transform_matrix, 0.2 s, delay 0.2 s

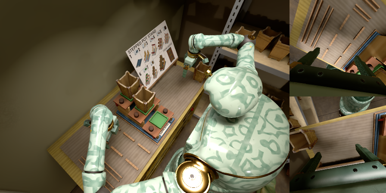R 369 -346 1022, 0 1 -100, 0 100 1, 110. L 466 261 1004, 0 0 -100, 34 -94 0, 110. Base. Camera 148 371 1739, 37 -44 -82, -79 -61 -3
right matrix: -1.000 -0.001 -0.002 0.369 -0.001 1.000 0.011 -0.346 0.002 0.011 -1.000 1.022; gripper: 0.110
left matrix: 0.941 0.340 -0.004 0.466 0.340 -0.941 -0.001 0.261 -0.004 0.000 -1.000 1.004; gripper: 0.110
base: 0.000 0.000 0.000

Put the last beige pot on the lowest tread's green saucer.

right matrix: -1.000 -0.001 -0.005 0.345 -0.001 1.000 0.005 -0.438 0.005 0.005 -1.000 0.994
left matrix: 0.941 0.339 -0.004 0.466 0.339 -0.941 0.000 0.261 -0.004 -0.001 -1.000 1.004
